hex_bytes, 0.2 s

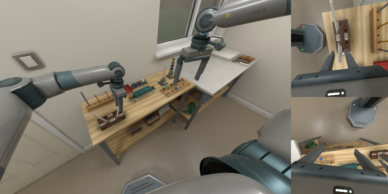R 224 304 442, 0 100 0, -95 0 -33, 128. L -176 498 415, -12 99 -8, -58 0 81, 42. Camera 628, 0 70 71, 100 0 0

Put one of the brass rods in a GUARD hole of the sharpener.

8007FF8008008008000007FE7FE7DC800800800ABB
